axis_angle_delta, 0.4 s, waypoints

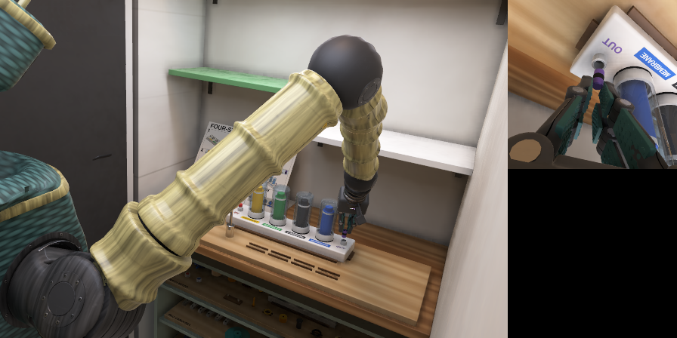R 847 -462 938, 49 13 -86, -26 97 0, 12. Base. Camera -315 -625 1479, 87 36 -33, 41 -91 9

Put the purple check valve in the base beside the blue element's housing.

position: -0.1 -0.3 -0.8; rotation: -0.25 0.27 0.93 0.9; gripper: 0.7
base: 0.0 0.0 0.0
